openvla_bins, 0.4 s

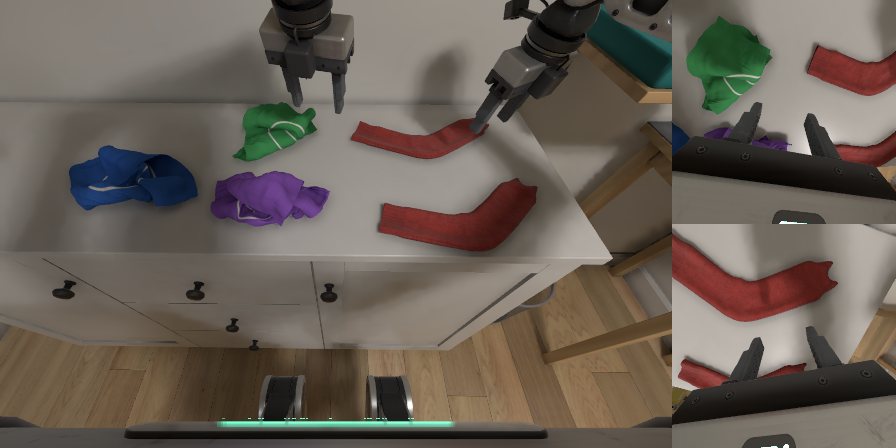R 278 -187 493, -9 45 89, 87 -39 29, 60. L -29 -201 450, 7 39 92, 96 23 -16, 60. Base. Head 0 54. Camera 1176, 0 -58 -81

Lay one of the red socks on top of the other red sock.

127 120 152 130 124 127 116 165 129 162 139 136 133 116 128 128 128 128 128
